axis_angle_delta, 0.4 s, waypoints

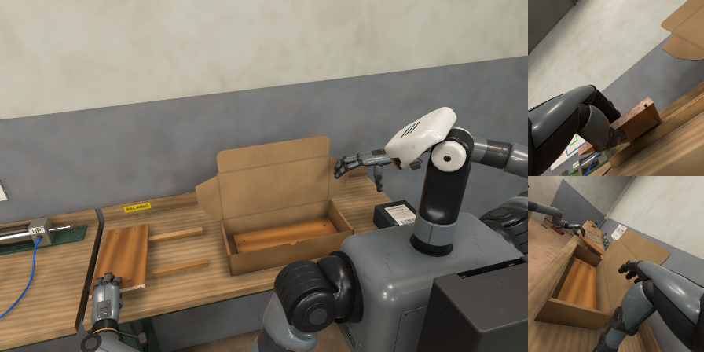R 562 -131 1056, 13 35 -93, 32 87 37, 96, tips 16 -29 114, 31 122 113, 6 123 115, -20 123 111. L 476 645 921, 93 1 -37, -37 1 -93, 7, tips 17 -28 123, 24 -52 125, 6 -52 123, -13 -51 121. Base. Camera -367 383 1688, 85 -19 -50, -24 -97 -5

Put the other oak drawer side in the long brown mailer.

right thumb: 0.0 0.0 0.0; index: 0.0 -0.1 0.0; middle: 0.0 0.0 0.0; ring: 0.0 0.0 0.0
left position: 1.5 0.5 14.1; rotation: -0.04 1.00 0.02 8.6; gripper: 0.0; thumb: 0.4 -3.2 -1.2; index: -0.2 2.0 -0.9; middle: 0.0 0.5 -0.2; ring: 0.1 0.7 -0.3
base: 0.0 0.0 0.0
